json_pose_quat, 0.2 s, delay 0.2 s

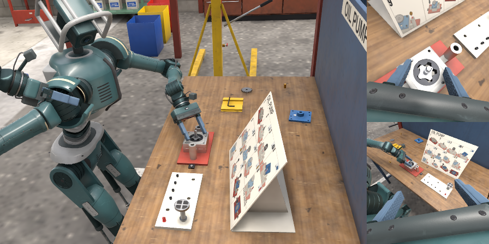R 170 -388 1285, 68 47 -56, 68 -68 26, 110. L 452 1 928, 46 -53 -71, -75 -66 1, 69. Base. Camera 692 -1251 1743, -19 84 -51, 98 18 -8
{"right": {"position": [0.170, -0.388, 1.285], "rotation": [0.068, -0.791, -0.392, -0.465], "gripper": 0.110}, "left": {"position": [0.452, 0.001, 0.928], "rotation": [0.161, 0.844, -0.378, 0.345], "gripper": 0.069}, "base": [0.000, 0.000, 0.000]}

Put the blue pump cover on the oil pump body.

{"right": {"position": [0.170, -0.389, 1.285]}, "left": {"position": [0.454, 0.009, 0.958], "rotation": [0.158, 0.847, -0.371, 0.346]}}
